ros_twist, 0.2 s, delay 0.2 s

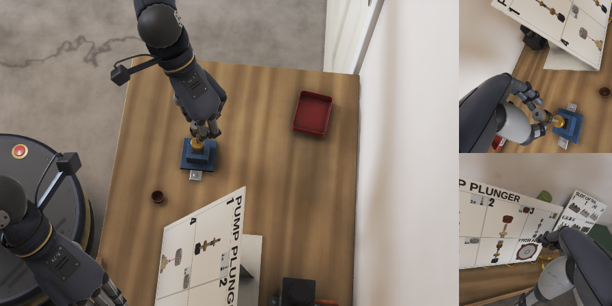R 622 -8 312, 0 0 -100, 100 0 0, 96, tips 15 -12 123, 21 106 124, 4 106 125, -13 107 122, -28 104 102. L 513 342 147, -1 1 -100, -99 17 1, 25, tips 14 -27 124, 24 -68 126, 6 -66 125, -10 -40 60, -22 -40 54. Base. Camera 927 -73 1360, -25 31 -92, 77 64 1

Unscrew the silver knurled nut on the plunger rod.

right_twist: {linear: {x: 0.000, y: 0.000, z: 0.000}, angular: {x: 0.00, y: 0.00, z: 0.00}}
right_gripper: {position: 0.096}
right_thumb: {thumb_x: 0.000, thumb_y: 0.000, thumb_z: 0.000}
right_index: {index_x: 0.000, index_y: 0.000, index_z: 0.000}
right_middle: {middle_x: 0.000, middle_y: 0.000, middle_z: 0.000}
right_ring: {ring_x: 0.000, ring_y: 0.000, ring_z: 0.000}
right_little: {little_x: 0.000, little_y: 0.000, little_z: 0.000}
left_twist: {linear: {x: 0.002, y: 0.002, z: -0.002}, angular: {x: -0.01, y: 0.01, z: -1.56}}
left_gripper: {position: 0.026}
left_thumb: {thumb_x: 0.000, thumb_y: 0.000, thumb_z: 0.000}
left_index: {index_x: 0.000, index_y: 0.000, index_z: 0.000}
left_middle: {middle_x: 0.000, middle_y: 0.000, middle_z: 0.000}
left_ring: {ring_x: 0.000, ring_y: 0.000, ring_z: 0.000}
left_little: {little_x: 0.000, little_y: 0.000, little_z: 0.000}
cmd_vel: {linear: {x: 0.000, y: 0.000}, angular: {z: 0.00}}
